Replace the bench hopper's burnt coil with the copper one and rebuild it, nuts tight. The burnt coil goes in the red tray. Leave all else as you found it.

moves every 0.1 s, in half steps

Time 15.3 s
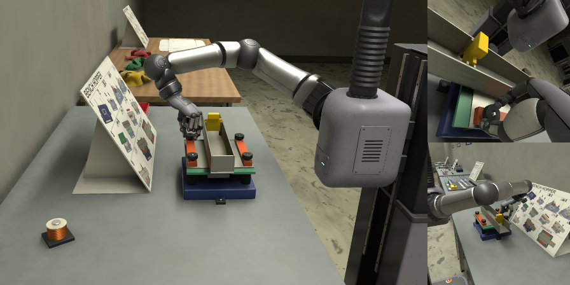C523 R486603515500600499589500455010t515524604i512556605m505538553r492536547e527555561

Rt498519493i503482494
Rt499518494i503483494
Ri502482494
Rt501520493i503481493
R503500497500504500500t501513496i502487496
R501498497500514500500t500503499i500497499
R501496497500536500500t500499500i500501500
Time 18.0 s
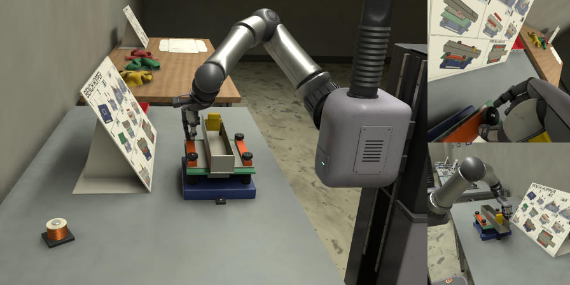C523 R486602515501600500470501596019t513517604i513561605m505537562r492534555e535533550

R503502497503540501500
hold
hold
hold
R499500498500496500500t500503500i500498500
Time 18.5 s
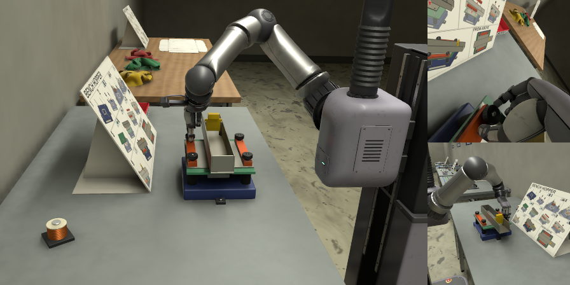C523 R487603515500600501488499599019t513517604i513561605m505537562r492534555e533533547

R501498497500492500500t500505500i500496500
R502498499500486500500
R504498499500474500500t499504500i499496500
R504500501498436501500t499503500i499496500
R505498503498394501500t500501500i499500500e549516578
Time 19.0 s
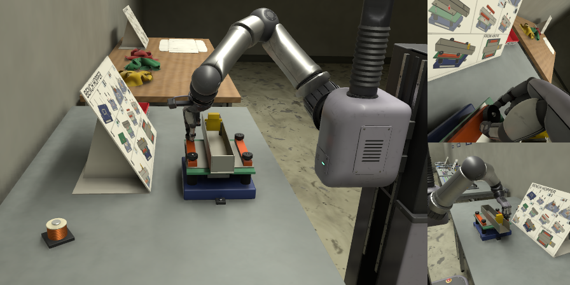C523 R487603515500600500465500594013t513522605i512558605m506537562r492534555e535532550

R503498503500364500500t501520493i503481493m500500499r500500499
R501498502500350500500t504537482i507465482m500500497r500500497e573564625
R500498500500346500500t505542476i508462477
R497498499501346502500t504539478i507464479m500500497
R497498499499352503500t504538479i507464480m500500497r500500498
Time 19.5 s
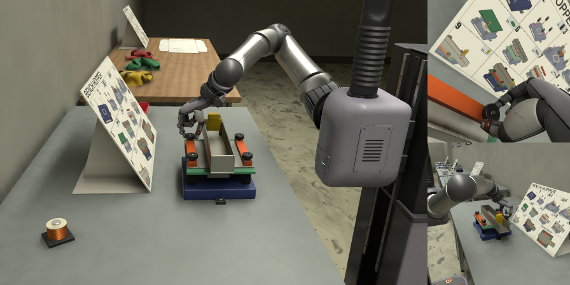C523 R487603516501600500401501514008t514525604i513556604m506537559r492534552e550545574

R497498497499358503500t503534483i506467483r500500498
R497498497499364503500t502530486i505470486m500500497r500500498e533596548
R497498497499366503500t502526489i504474489r500500498
R497498497499368503500t501520493i503479493m500500497r500500498
R497498497499368503500t501517495i502483495r500501498e470510491
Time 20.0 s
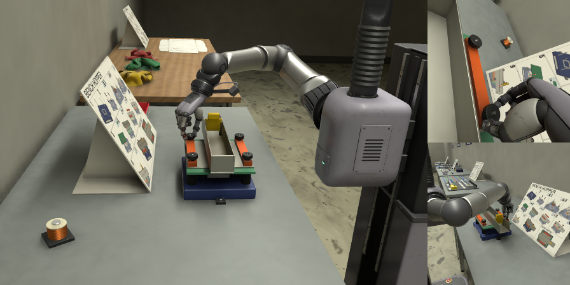C523 R486603516501600501433501425009t513524604i513556605m506537555r492534549e556562583

R496498495499366503500t501515495i502484495m500500498r500501498
R498498494498358501500t501514496i503486496m500501498
R498498494498350501500t500512496i502487496r500501499
R499498492498346501500t500515495i502484495
R502498493496344501500t501521492i503478492r500501499
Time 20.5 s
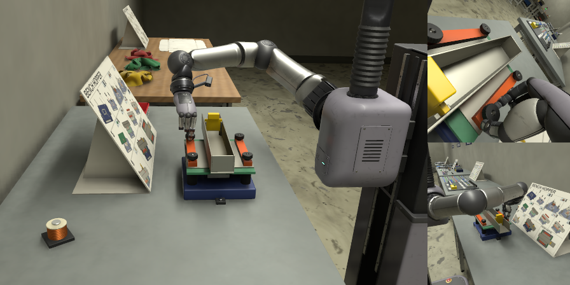C523 R486603516500600501531501405010t514524604i512556605m506538553r492536547e541558575

R503498495498344501500t501525490i504475490
R506498498497352499500i505474489
R506498498499394498500t502526490
R504498501500442500500t506531486i500470485
Rt507530487i504471487
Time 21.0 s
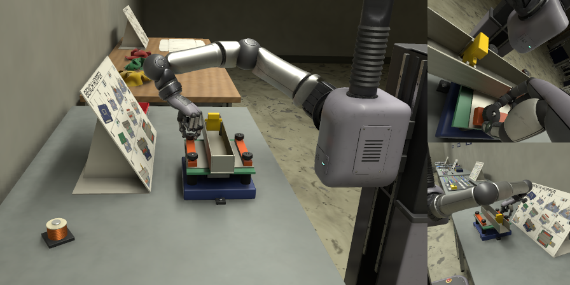C523 R486603515500600499590499456010t511524604i513555605m506538552r492536547e527555561

Rt505527489i504475490
Rt504523492i503478492
R502498499502500499500t503520493i502481493
Rt504518494i502483494
Rt503515496i502486496
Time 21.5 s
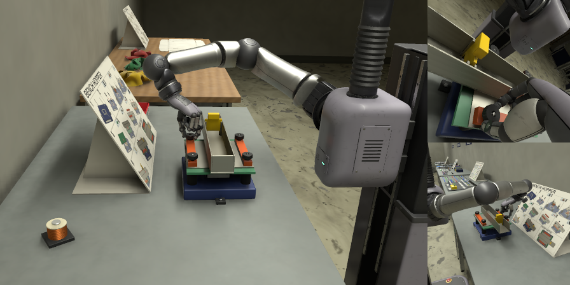C523 R486603515500600500590500457010t512524604i513556605m506538552r492536547e526555560

R502500499500506500500t501508498i501493498
R502498499500516500500t499500500i499500500
R499496498500546500500t500499500i500501500
R499492498501590502500t500498500i500502500e545508553
R497486497501626502500t501497500i500503500e570510572
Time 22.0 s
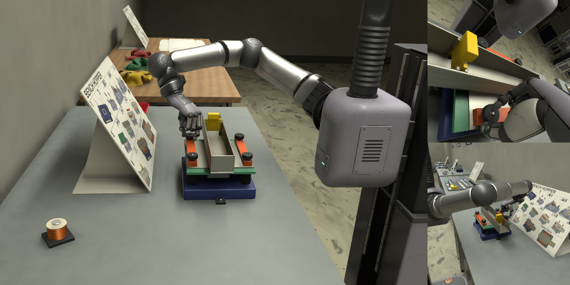C523 R486602515500600500572501430014t511522604i512558605m506538552r492536547e529555564

R496480499500646500500t501494500i500505500m500499502r500499502e588512580
R495478497498654501500t501495500m500499506r500498505e597514575
R497484497498654501500t501497500i501502500m500499507r500498506e599518568
R501492496498652501500i500499500m500499506r500499505e593522558
R503496495496644501500i500499500m500500504r500500504
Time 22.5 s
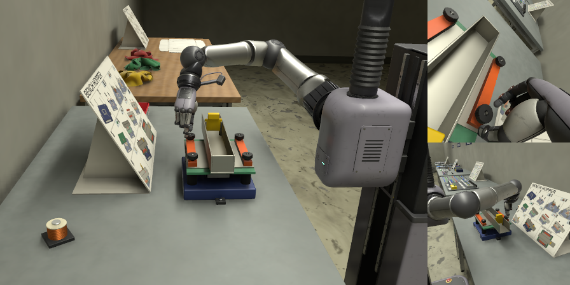C523 R485600516500600502471502404020t513517604i513562605m506536560r492534553e548558579

R502496493496638501500
R500496494496632501500m500501502r500500502
R501496496498632501500e513490502
R499496496499636503500e487478487
R497496499499642503500
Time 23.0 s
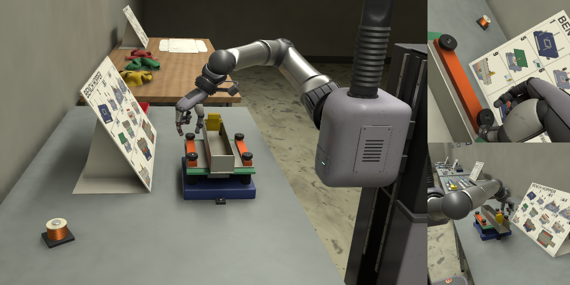C523 R486600515502600501405502470020t513517605i512562605m506537562r492534555e555557581

R497496497499648504500
R497498497501652504500e432396409
R499502498501654504500
R502510499501656502500
R506516500501656502500
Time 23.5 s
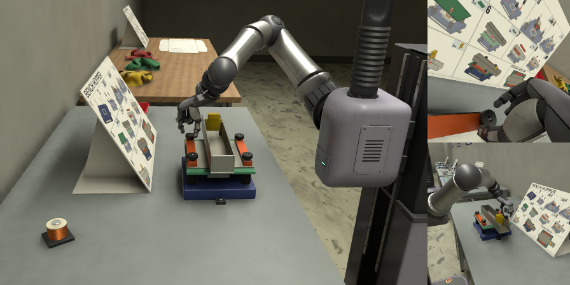C523 R486601515501600499430501572020t513517605i512562605m506537562r492534555e542538564

R508516497503654501500
R507512496503618501500
R503504497503570501500
hold
hold
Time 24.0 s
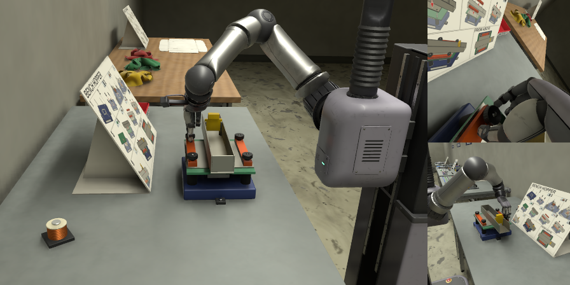C523 R486603515500600500487500599020t513517605i512562605m506537562r492534555e533533547

hold
R501500497
Rt500505500i500495500
R501500497500496500500
R502498499500492500500t500505500i500494500
R504498499500486500500t500505500i500496500
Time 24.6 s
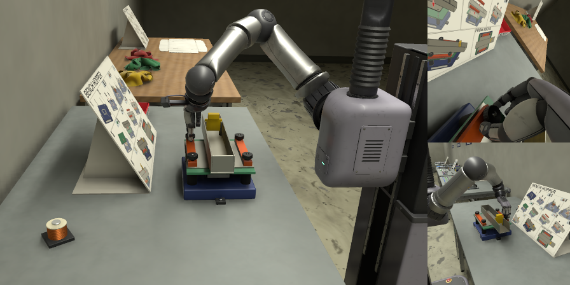C523 R486603515500600500485500599013t513521605i512558606m506537562r492534555e533533547

R504498499500468500500t500507498i501491498
R504498501500428500500t502521493i504478492m500500497r500500498e530508551
R505498503500386500500t503530486i506469484
R503498501500360500500t502528488i505471486r500500497e566544615
R501498502501348502500t503530486i505470485m500500497
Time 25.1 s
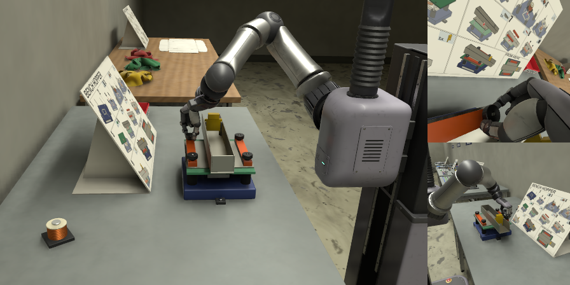C523 R487603516501600500427501569010t514523604i514555605m506537559r492534553e540535559

R500498500501346502500t502531486r500500498
R500498500501346502500t502530487i505472487m500500497r500500498
R499498498499352503500t501527489i505474489m500500497r500500498
R497498499499358503500t500523491i504477491r500500498e552606567
R497498499499364503500t499519493i503480493m500500498r500500498
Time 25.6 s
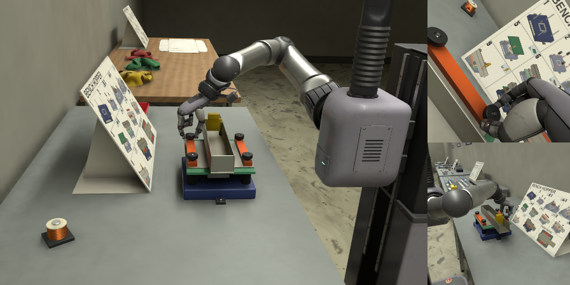C523 R487603516501600500402501478010t514524604i513555605m506537555r492534550e555555581

R496498499499368503500t499516495i502482494m500500498r500501498
R495498497498370501500t501515495i500483494r500501498e486526503
R495498497498368501500t500514496i503484495m500501498
R495498497498364501500t500514496i503485495r500501499
R496498495498358501500t499516495i503483494
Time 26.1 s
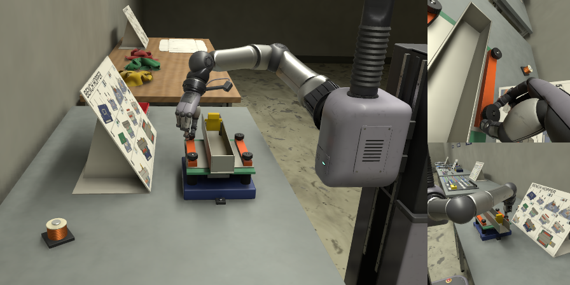C523 R486603516500600501471501404011t514523604i513556605m506538552r492535548e552561581

R496498495497352499500t499520493i503479492r500501499e408478444
R498498494497346499500t500522492i504477491
R500498494497344499500t500523491i504476490
R503498495497342499500i502475489
R506498498499358498500t508531486i495468483m500500501
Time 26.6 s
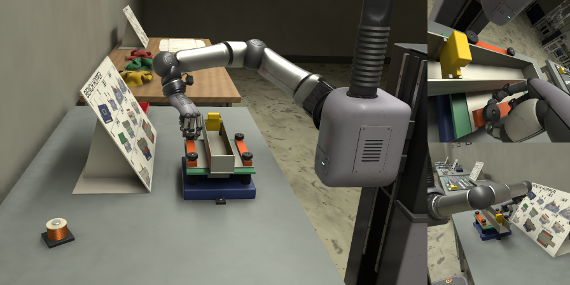C523 R486603515499600500572501431008t508525603i518555605m506538552r492536547e532556568

R504496499499404498500t512540475i499459471
R501498497499450498500t512540476i506460474
R501498497t510535482i506466481
Rt507527488i504472487m500500499
Rt505522492i504477492
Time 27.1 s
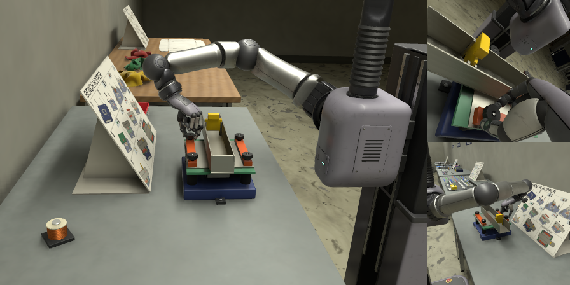C523 R486603515500600499590499457010t515524604i513555605m506538553r492536547e526555561

Rt502515495i503485495
R502498499502508499500t500507498i498492497
R503498501502520499500t502500500i491500499m500500501
R501494497501556502500t503498500i496501499e526508534
R499490496501598502500t502498500i499502500
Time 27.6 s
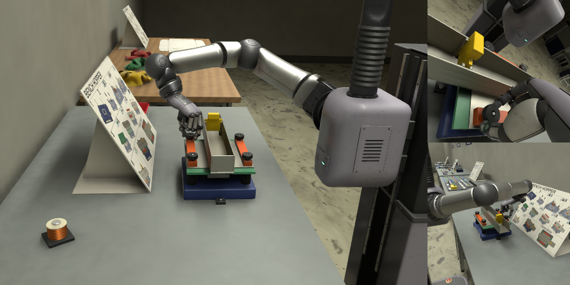C523 R486603515500600500585500447013t513522604i513557605m506538553r492536547e528556562

R497484499500632500500t501497500i499503500
R496478499500648500500t500493500i499505500m500499503r500499503
R496480499497654499500t499495500m500499506r500498505
R497488497498656501500t499497500m500498506r500498506
R501494496498650501500i500499500m499500505r500499505e590526556
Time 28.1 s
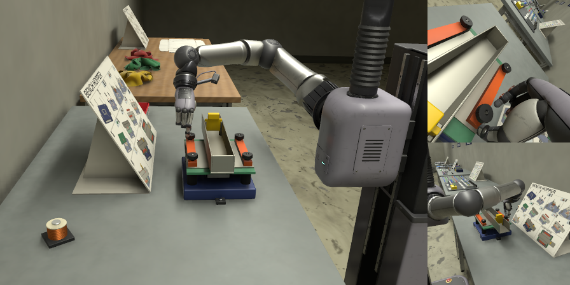C523 R485600516500600502487502401021t514516604i512563605m506536559r492534552e545557577

R503496495496644501500m499500504r500500504
R502496493496638501500t499501500
R500496494496636501500
R499496496498634501500e509474495
R499496498499638503500
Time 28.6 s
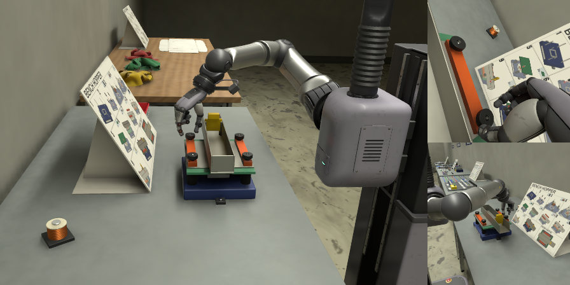C523 R486600515501600501415502448019t513517604i512562605m505536562r492534555e556558582

R497496499499640503500
R497498499501646504500e450400426
R497498497501650502500
R501504497501654504500
R503510497501656504500e423424376
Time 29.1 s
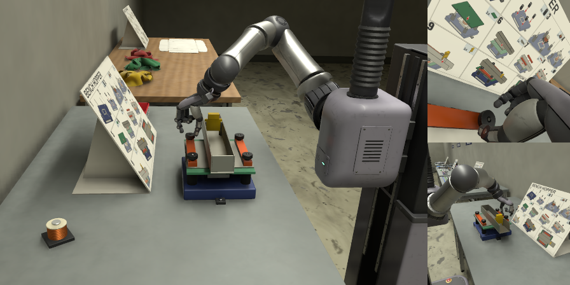C523 R485600515501600500418501558019t513517604i512562605m505536562r492534555e546539567

R506514498501656504500e422452380
R508516497503650501500e429476393
R506512498503610501500e450490426
hold
R503500497500522500500
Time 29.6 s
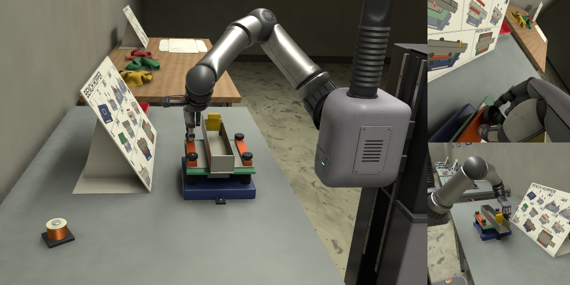C523 R486603515500600501486500599019t513517604i512562605m505536562r492534555e533532547

hold
hold
hold
R499500498500496500500t500504500i500496500
R502498499500494500500
R502498499500488500500t500504500i500496500
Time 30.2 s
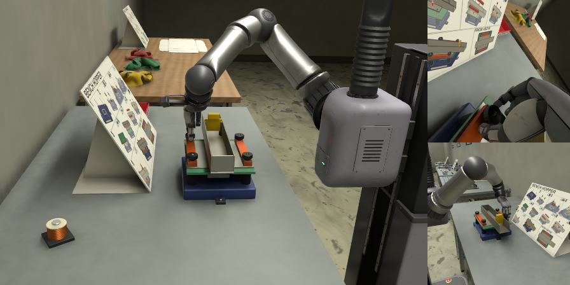C523 R486603515500600500486500599016t513520604i513559605m505536562r492534555e533532547

R504498499500474500500t500504500i500495500
R504498501500436500500e529504543
R505498503500394500500t500504499i501495499
R503498503500364500500t502522492i504477491m500500498r500500498e566536609
R501498502501350502500t504537481i507464480m500500497
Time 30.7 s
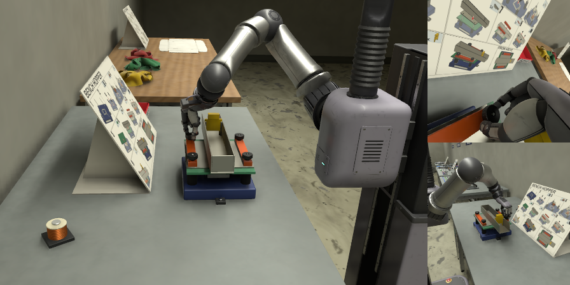C523 R487603516501600500439501579011t514523604i513556605m505537562r492534555e540534558

R500498500499346503500t504540478i507463477r500500498
R499498498499346503500t504540477i507463477m500500497r500500498e578612622
R497498499499350503500t504538479i507464479r500500498
R497498499501356502500t503534483i506466482m500500497r500500498
R497498497499362503500t502530486i505470485r500500498e532592546
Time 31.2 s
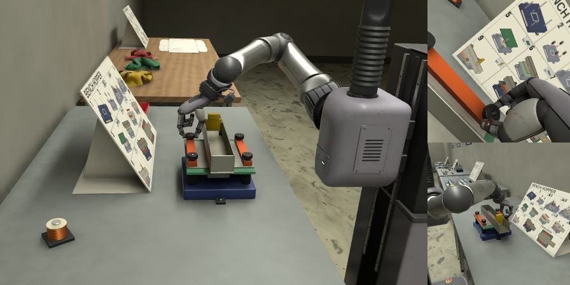C523 R487603516501600500402501482009t514525604i513555605m505537557r492534552e555554580

R497498497499366503500t501526490i504474489m500500497r500500498
R495498497498366501500t500521492i503479492r500500498e490536508
R497498497499366503500t501518494i502481494m500500498r500500498
R496498495498362501500t501516495i501483495m500501498r500501498
R496498495498356501500i503484495
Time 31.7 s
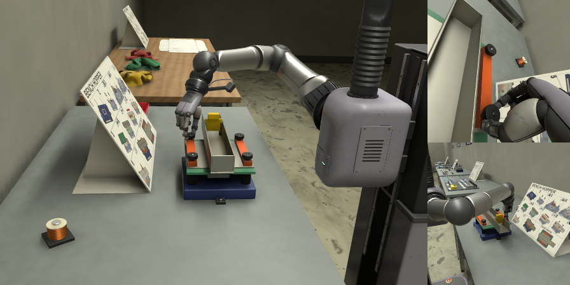C523 R486603516501600501450501413010t513524604i512556605m505537554r492534549e552561582

R496500495498350501500t500515496r500501499
R497498492498346501500i503484495r500501499
R500500494497344499500t500517494i503482493
R503500495497344499500t500519493i503480493
R504500499499354498500
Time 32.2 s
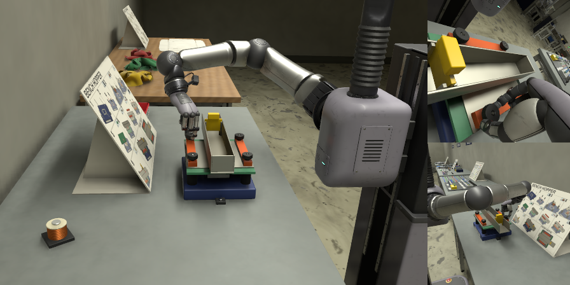C523 R486602515499600500553501415010t514524604i513556605m505538553r492536547e533556568

R504498499499398498500t500524490i503476490
R504498499502444499500t501526489i504473488
R504498501502480499500t502527488i502472487
Rt506533484i501467482
Rt507532484i504467483
